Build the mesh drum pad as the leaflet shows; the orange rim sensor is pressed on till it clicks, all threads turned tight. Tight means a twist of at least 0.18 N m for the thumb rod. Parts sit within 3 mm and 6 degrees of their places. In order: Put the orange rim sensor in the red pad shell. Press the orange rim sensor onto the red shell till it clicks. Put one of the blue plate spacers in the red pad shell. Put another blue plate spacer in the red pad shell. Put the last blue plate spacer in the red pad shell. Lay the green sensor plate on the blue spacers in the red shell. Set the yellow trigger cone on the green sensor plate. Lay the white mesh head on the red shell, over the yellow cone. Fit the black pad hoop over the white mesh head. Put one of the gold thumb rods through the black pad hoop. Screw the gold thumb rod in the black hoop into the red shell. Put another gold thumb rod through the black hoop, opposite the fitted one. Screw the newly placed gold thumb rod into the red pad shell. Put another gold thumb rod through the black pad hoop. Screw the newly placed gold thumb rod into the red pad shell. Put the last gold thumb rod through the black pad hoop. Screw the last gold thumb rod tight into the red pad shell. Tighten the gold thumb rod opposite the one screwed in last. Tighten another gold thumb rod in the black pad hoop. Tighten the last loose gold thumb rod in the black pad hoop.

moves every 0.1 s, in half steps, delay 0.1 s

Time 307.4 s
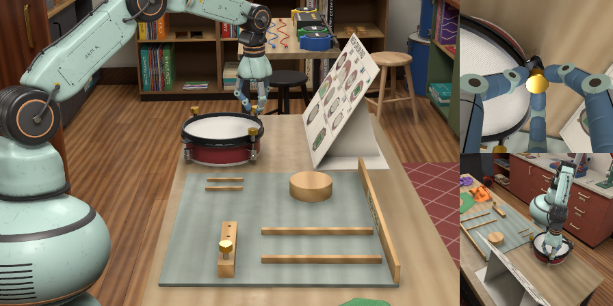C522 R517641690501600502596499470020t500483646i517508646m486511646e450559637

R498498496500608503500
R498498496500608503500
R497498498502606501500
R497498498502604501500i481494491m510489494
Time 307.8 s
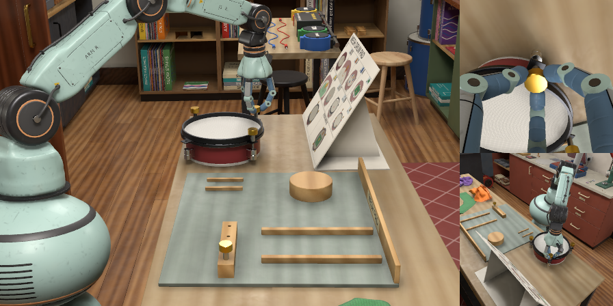C522 R517641690501600501546501411020t500482646i516507646m486510646e450559637

R497498498500606503500
R497498498502606504500
R497498498502604501500
R497498498502598501500
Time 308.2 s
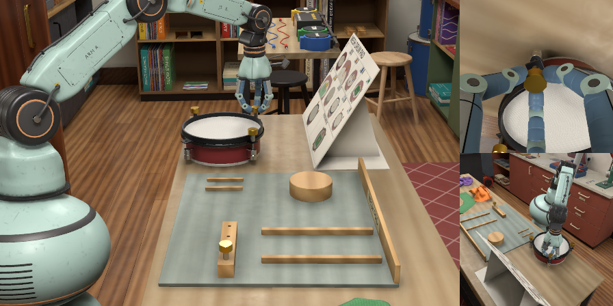C522 R517641690501600502470502405020t500481646i515507646m484508646e450559637

R497498500502564501500
R497498500500526500500
hold
Ri484494491m513492493
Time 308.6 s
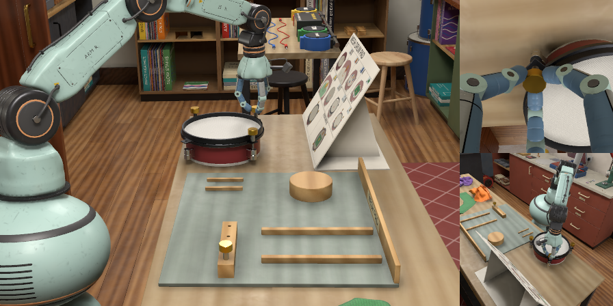C522 R517641690501600501437502423020t500481646i514508646m484508646e450559637

Rt500509496i488496494m510494495
R497498500500496500500t500503499i496498498m503498499
R498498499500488500500t500499500i501501500m499500500
R498498499500450500500t500497500i503502500m497501500
R497500500498412499500t500496500i503502500m497502500
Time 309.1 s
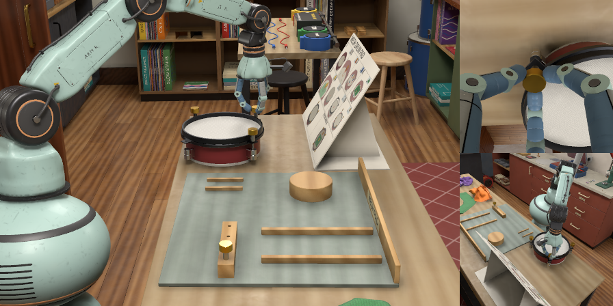C522 R517641690501600501443502418023t500479647i516508646m482508646e450559637

R499500502498394499500
R500500500498388499500t500499500
R501500498500390497500t500501500
R500500500500390497500
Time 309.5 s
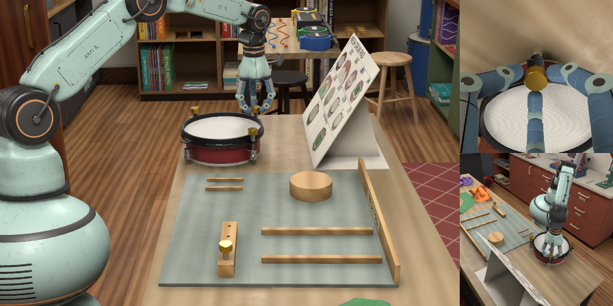C522 R516641690501600501518501402029t500476647i519510646m480510646e450559637

R500500500500388497500
R500500500498390499500
R500500500498388499500
R500500500498392499500
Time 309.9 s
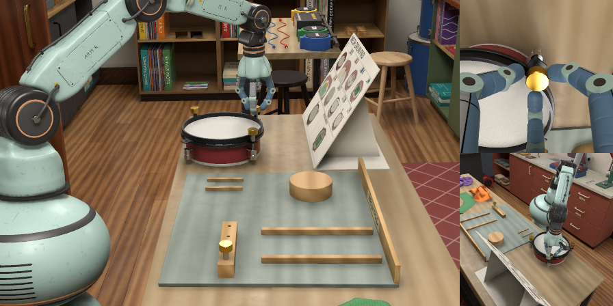C522 R517641690501600501585500447029t500477647i519511647m480510646e450559637

R500500500500390497500i499498499
R500500500500388497500
R500500500500390497500
R500500500498390499500i499498499
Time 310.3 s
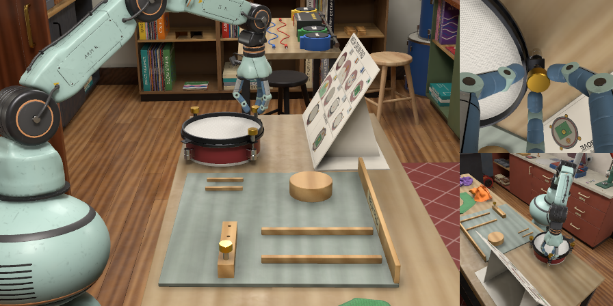C522 R517641690501600502596499526029t500477647i519511646m480510646e450559637

R498500499497392498500i499498499
R500500500498390496500
R500498500500388497500
R500500500498390499500
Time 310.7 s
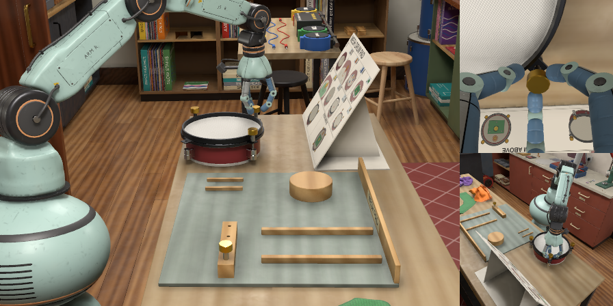C522 R517641690501600502547498589028t500477647i519509646m480510646e450559637

R500500500498390499500i500500501
R500500500498390499500i500501501
R500500500500392497500
R500500500500390497500
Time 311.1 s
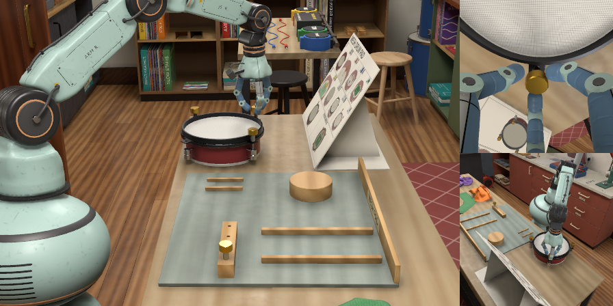C522 R517641690500600501467499594028t500477647i519510646m480510647e450559637

R500500500500390497500
R500500500498390496500
R500500500498390496500i502501500m500501500
R500500500498388499500
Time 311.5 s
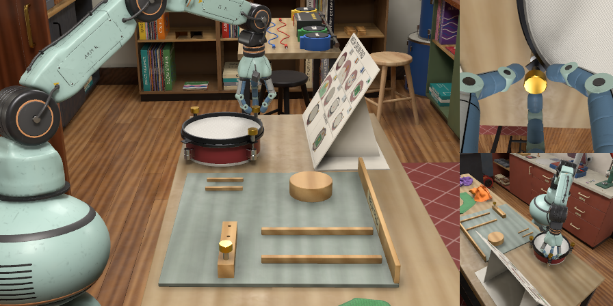C522 R517641690501600502408500540028t500477647i519510646m480510647e450559637

R500500500498390499500t500499500
R500500500500398497500i501501500m500501500
R500500500500436497500
hold
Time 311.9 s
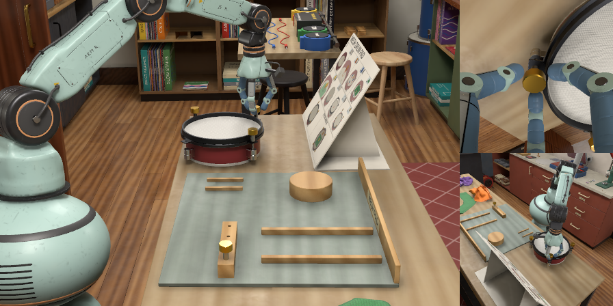C522 R517641690501600502406501465031t500476647i520511646m480511647e450559637

R500500500500496500500
hold
hold
R500502500500504500500t500506500i496498500m504498500
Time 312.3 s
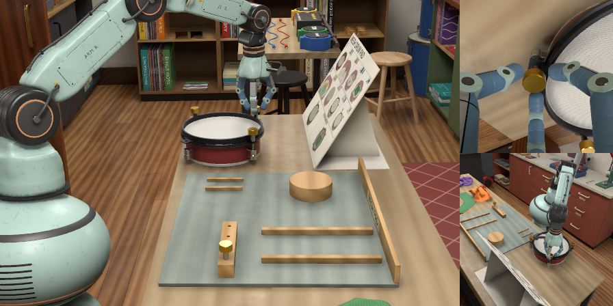C522 R517641690501600502408501461031t500476647i521511646m480511647e450559637

R500504500500514500500
R500504500500550503500t500506500i496498500m505498500
R498502499500588503500t500502499i499499499m502499499
R498502499500606503500t500506497i494497497m506496497
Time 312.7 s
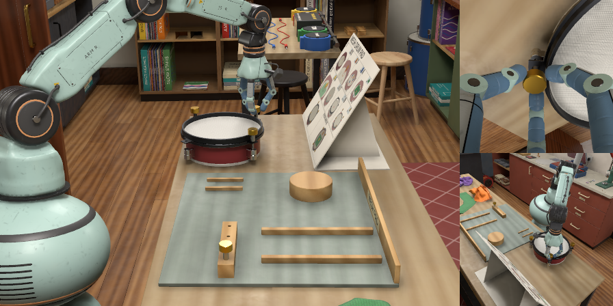C522 R517642690500600502401501487023t500480648i517510646m483510647e450559637

R498500499502610501500t500511494i489494494m512492493
R498500499500612503500t500513494i487493493m514491492
R498500499500612503500i489494494
R500498497500608503500t500511495i490494495
